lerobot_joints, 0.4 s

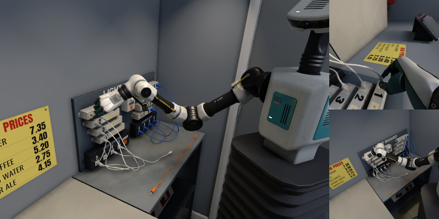R joints 31 34 99 31 -69 -58, 607 -446 310, 54 -54 -65, 71 71 0, 1, tips 13 36 124, 16 58 126, 7 45 62, -10 43 56, -22 42 51. Torso joints 457. Base. Camera 702 439 701, -39 -84 -38, -92 40 6
{"j1.pos": 30.6, "j2.pos": 33.7, "j3.pos": 98.6, "j4.pos": 31.2, "j5.pos": -68.8, "j6.pos": -57.6, "grip.pos": 1, "thumb_x.pos": 13.2, "thumb_y.pos": 35.7, "thumb_z.pos": 124.4, "index_x.pos": 16.2, "index_y.pos": 57.8, "index_z.pos": 125.6, "middle_x.pos": 6.9, "middle_y.pos": 45.0, "middle_z.pos": 62.2, "ring_x.pos": -9.9, "ring_y.pos": 43.4, "ring_z.pos": 55.7, "little_x.pos": -21.8, "little_y.pos": 41.5, "little_z.pos": 50.8, "t1.pos": 457.4, "forward.pos": 0.0, "left.pos": 0.0, "turn_left.pos": 0.0}

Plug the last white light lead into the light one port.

{"j1.pos": 31.9, "j2.pos": 30.1, "j3.pos": 97.8, "j4.pos": 23.4, "j5.pos": -70.7, "j6.pos": -54.1, "grip.pos": 0, "thumb_x.pos": 14.9, "thumb_y.pos": 48.3, "thumb_z.pos": 120.6, "index_x.pos": 17.9, "index_y.pos": 46.2, "index_z.pos": 121.4, "middle_x.pos": 6.8, "middle_y.pos": 45.0, "middle_z.pos": 62.0, "ring_x.pos": -10.0, "ring_y.pos": 43.6, "ring_z.pos": 55.6, "little_x.pos": -21.1, "little_y.pos": 40.7, "little_z.pos": 51.7, "t1.pos": 457.4, "forward.pos": -0.1, "left.pos": 0.0, "turn_left.pos": 0.0}
